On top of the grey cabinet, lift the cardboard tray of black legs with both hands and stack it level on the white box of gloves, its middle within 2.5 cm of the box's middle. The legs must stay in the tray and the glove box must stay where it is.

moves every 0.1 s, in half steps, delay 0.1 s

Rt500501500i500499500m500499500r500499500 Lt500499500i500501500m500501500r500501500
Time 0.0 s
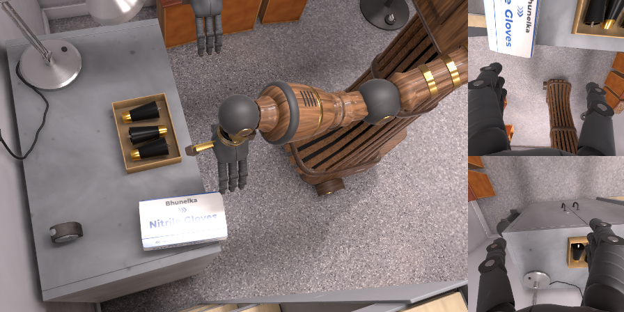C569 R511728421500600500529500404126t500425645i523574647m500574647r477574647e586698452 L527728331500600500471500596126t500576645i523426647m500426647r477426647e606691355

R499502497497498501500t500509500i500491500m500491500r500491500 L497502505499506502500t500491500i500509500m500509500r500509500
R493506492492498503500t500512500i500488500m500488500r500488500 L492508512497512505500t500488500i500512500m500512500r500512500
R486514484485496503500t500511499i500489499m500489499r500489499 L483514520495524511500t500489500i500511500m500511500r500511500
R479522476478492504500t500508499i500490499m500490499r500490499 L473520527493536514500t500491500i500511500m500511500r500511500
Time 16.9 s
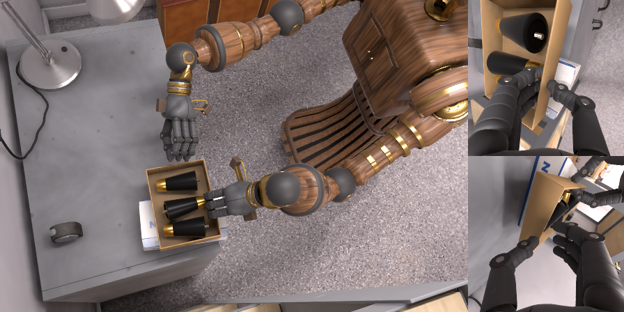C569 R499746340499544410555426462021t500480645i523519646m500519646r477518646e570737439 L525755308446584503580550533000t500509644i523494646m500493646r477493646e612767329

R509492527 L505500482
R510494539 L506500480
R513494558 L506500476498500504500
R516496569 L506502479
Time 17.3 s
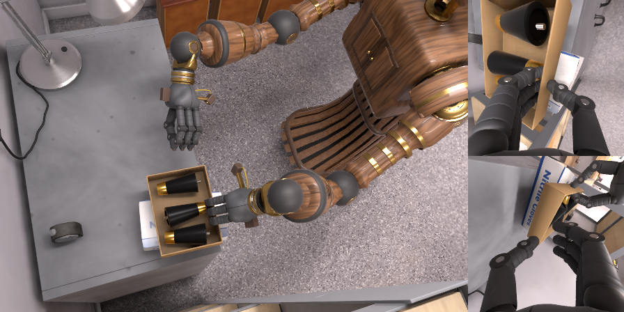C569 R501745351498544410555426462021t500480645i523519646m500519646r477518646e571751441 L526755303445584502579551532000t500509644i523493646m500493646r477493646e614766326

R518498565 L504502488
R514500552
R509500536
R506500519
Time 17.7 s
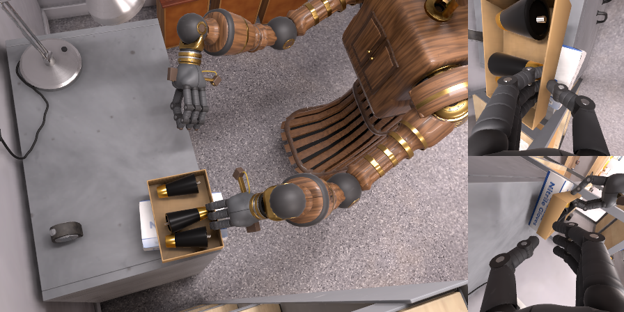C569 R504745361498544410555426462021t500480645i523519646m500519646r477518646e572761446 L526755303445583502579551532000t500509644i523493646m500493646r477493646e615766325

hold
hold
hold
hold
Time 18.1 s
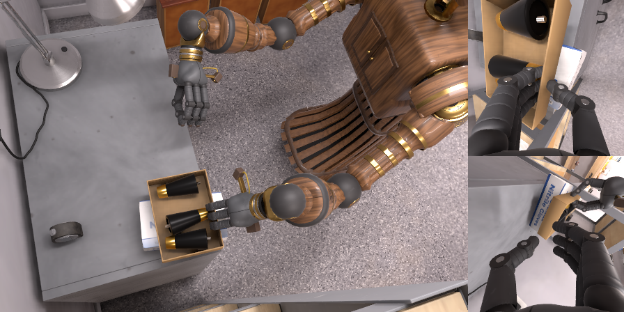C569 R504745362499544410555425462021t500480645i523519646m500519646r477518646e572761446 L526755303445583502579552532000t500509644i523493646m500493646r477493646e615766325

hold
R498500499
hold
hold
R500498500 Lr500514493
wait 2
R500500500 Lt500490496i500506497m500507497r500507497
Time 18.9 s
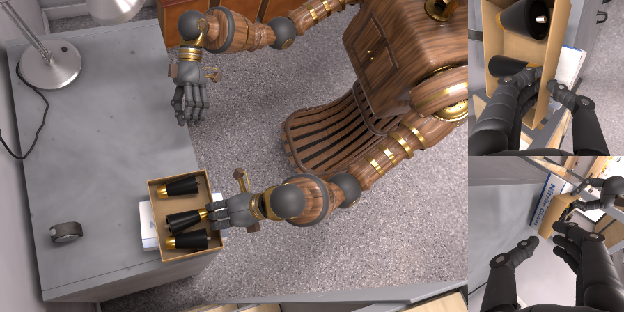C569 R504745362499544410555425462021t500480645i523519646m500519646r477518646e572761446 L526755303445583502579552532001t500510644i523492647m500492647r477492647e615766325

Lt500499500i500501500m500501500r500501500
Lt500502500i500499500m500499500r500499500
Lt500503500i500498500m500498500r500497500
Lt500504499i500497499m500496499r500497499
Lt500508500i500491499m500491499r500491499
Lt500510500i500491500m500489500r500492500
Lt500506501i500493501m500489501
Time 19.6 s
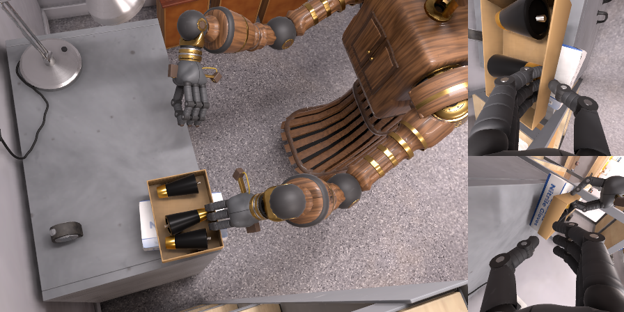C569 R504745362499544410555425462021t500480645i523519646m500519646r477518646e572761446 L526755302445583502579552533011t500516644i523487646m500487645r477486646e615766325

Lm500492501
Lm500495501
L500492500
L500482500
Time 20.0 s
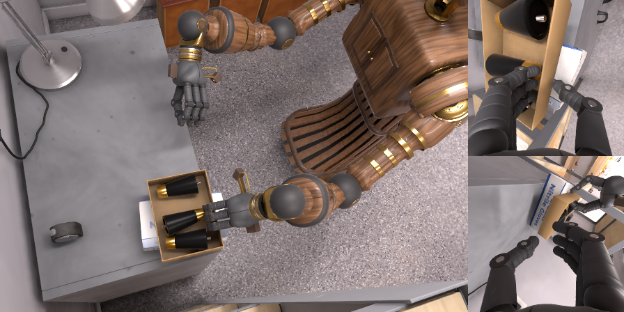C569 R504745362499544410555425462021t500480645i523519646m500519646r477518646e572761446 L526755302445583502579552533024t500520645i523482647m500478647r477482646e615766325

L504472502m500502500
L508466502m500504500
L522458493t500509500i500491500m500495500r500490500
L539446473t500515500i500485500m500488500r500485500
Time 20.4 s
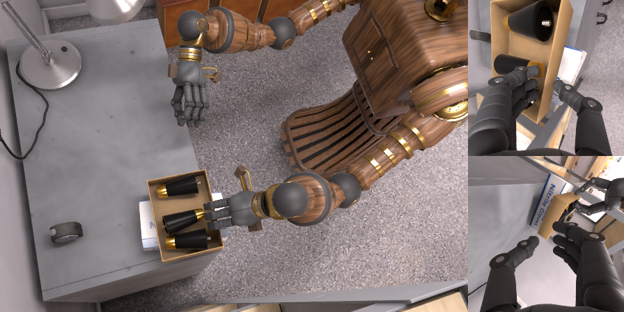C569 R504745362499544410555425462021t500480645i523519646m500519646r477518646e572761446 L527749303445583502579552533023t500520645i523482647m500480647r477482646e614762324

L551448457
L556462452t500509500
L550476458
L535486471
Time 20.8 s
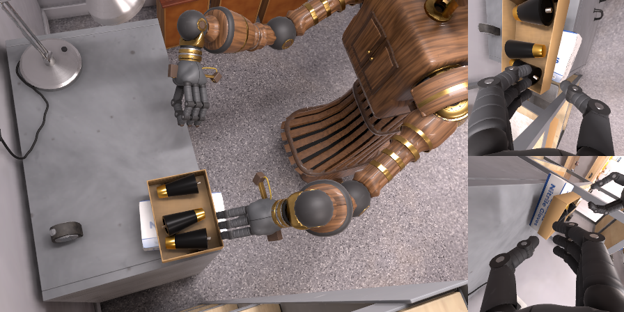C569 R504745362499544410555425462021t500480645i523519646m500519646r477518646e572761446 L538739294444583502579552533048t500534645i523468647m500468647r477468647e620757315

L519494485r500499500
hold
hold
hold
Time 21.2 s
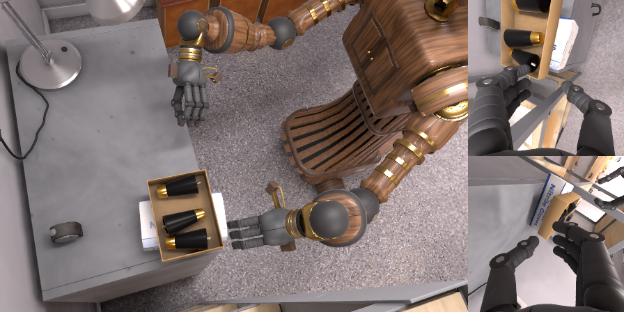C569 R504745362499544410555425462021t500480645i523519646m500519646r477518646e572761446 L542738291445583502579552533049t500535645i523467647m500467647r477467646e622757313

hold
hold
hold
hold
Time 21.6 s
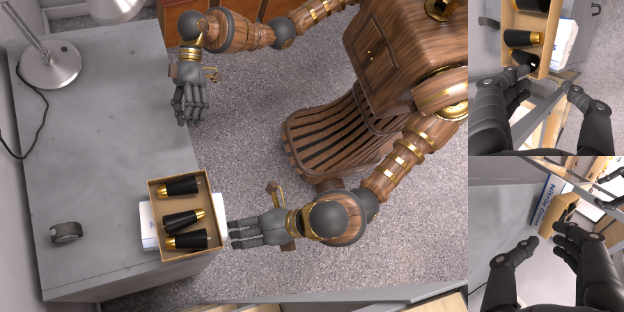C569 R504745362499544410555425462021t500480645i523519646m500519646r477518646e572761446 L542738291445583502579552533049t500535645i523467647m500467647r477467646e622757313

hold
hold
hold
hold
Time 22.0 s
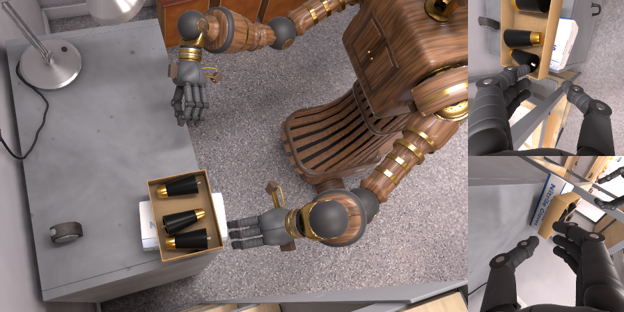C569 R504745362499544410555425462021t500480645i523519646m500519646r477518646e572761446 L542738291445583502579552533049t500535645i523467647m500467647r477467646e622757313

done
